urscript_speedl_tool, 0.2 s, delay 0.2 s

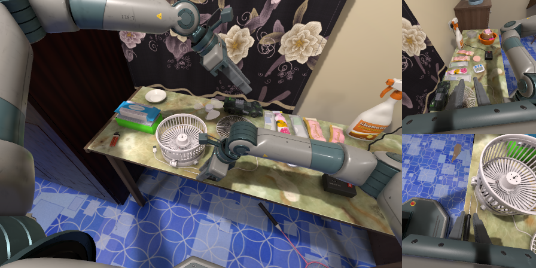R 2 598 340, -40 91 12, 30 1 95, 24. L 139 334 497, 71 71 -3, -4 0 -100, 28. Base. Head 17 48. Camera 614, 0 75 66, 100 0 0

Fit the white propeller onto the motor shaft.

speedl(in_tool([0.050, -0.001, -0.104, 0.00, 0.00, 0.00]), a=5) # right
rq_move(207) # right
speedl(in_tool([-0.084, -0.080, 0.028, -0.01, -0.04, -0.01]), a=5) # left
rq_move(148) # left
set_base([0.000, 0.000, 0.00])
set_head([0.00, 0.00])
